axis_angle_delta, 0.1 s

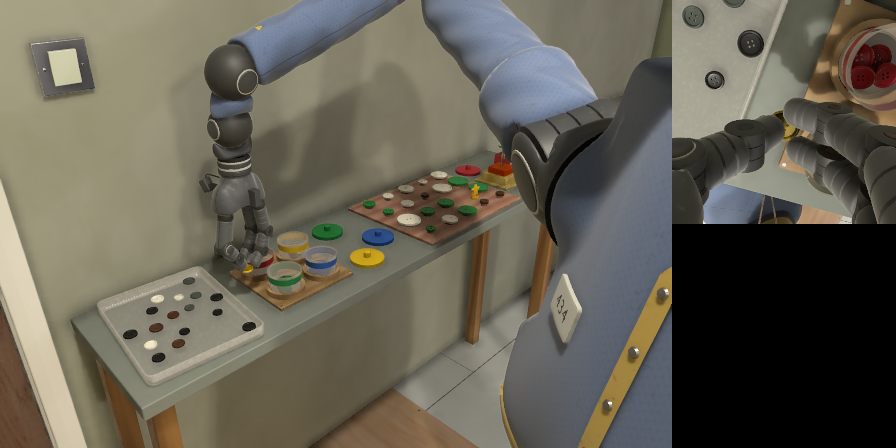R 541 -550 94, 1 1 -100, -58 -81 -1, 0, tips 0 -11 176, 15 9 178, -15 13 178. Base. Camera 387 376 612, -3 -90 -44, -100 4 -3

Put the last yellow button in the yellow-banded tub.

position: -2.1 -3.8 -0.1; rotation: -0.74 0.67 0.00 1.0; thumb: 0.0 0.4 -0.2; index: 0.0 -0.2 -0.1; middle: 0.0 -0.4 -0.1
base: 0.0 0.0 0.0
